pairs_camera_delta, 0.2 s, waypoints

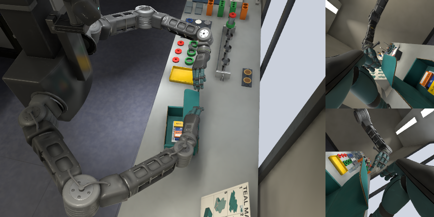R 144 64 1066, 47 4 88, -2 -100 6, 96, tips 15 -12 123, 21 106 124, 4 106 126, -12 107 121. L 180 -120 1197, 19 92 35, 45 -39 80, 96, tips 15 12 123, 21 -106 124, 4 -106 125, -13 -106 122. Base. Camera 1178, -2 -58 -81

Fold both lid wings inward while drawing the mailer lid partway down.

R: position x=+13 y=+8 z=-7 rotation rx=-4.9 ry=-7.0 rz=-8.8 thumb thumb_x=+0 thumb_y=+0 thumb_z=+0 index index_x=+0 index_y=+0 index_z=+1 middle middle_x=+0 middle_y=+0 middle_z=+0 ring ring_x=+0 ring_y=+0 ring_z=+0 | L: position x=+4 y=+6 z=-3 rotation rx=-0.4 ry=-0.6 rz=+0.4 thumb thumb_x=+0 thumb_y=-1 thumb_z=+0 index index_x=+0 index_y=+0 index_z=+0 middle middle_x=+0 middle_y=+0 middle_z=+0 ring ring_x=+0 ring_y=+0 ring_z=+0 | base forward=+0 left=+0 turn_left=+0.0
